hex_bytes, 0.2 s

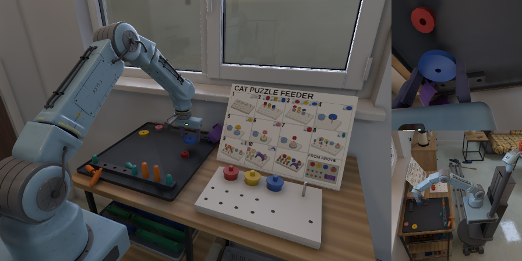R -64 473 920, 0 100 1, -91 -1 42, 57. Base. Camera 532, -1 44 90, 100 3 0

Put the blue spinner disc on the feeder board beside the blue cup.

8C15CE799800800800591800800800
